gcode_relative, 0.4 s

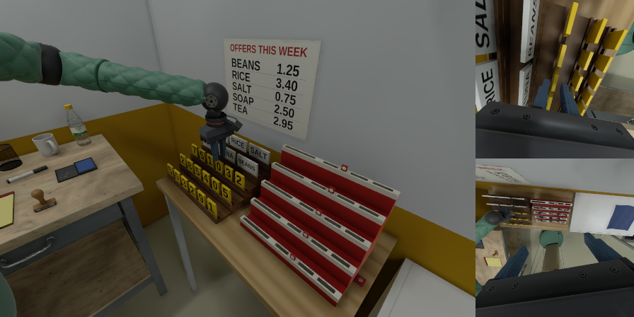R 654 -230 678, 0 0 -100, 0 -100 0, 110. L 719 145 84, 0 0 -100, -95 30 0, 22. Camera 199 -256 474, 72 45 -53, 51 -86 -3

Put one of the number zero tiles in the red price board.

T1 G91 G1 X0.0 Y-0.1 Z0.0
T2 G91 G1 X-0.7 Y2.1 Z-0.4
